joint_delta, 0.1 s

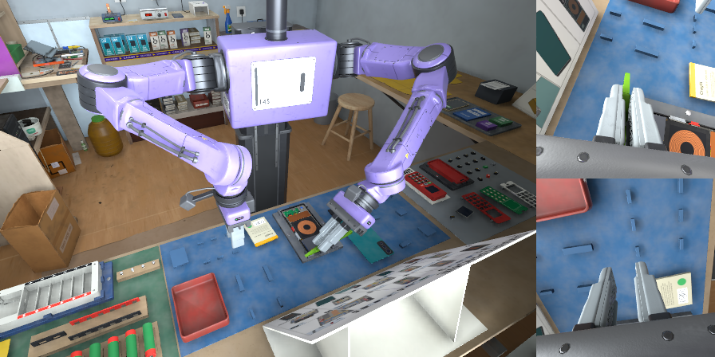R joints 109 52 63 104 72 90 104, 502 -239 84, 0 0 -100, -99 -13 0, 24. L joints 105 21 51 87 -11 -23 119, 569 -49 74, 17 -74 -65, -97 -24 1, 10. Torso joints 725. Base. Camera 955 -294 618, -75 22 -62, 28 96 0

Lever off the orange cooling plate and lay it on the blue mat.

R500501500501500500500500 L620469397659504719564490 B500500500
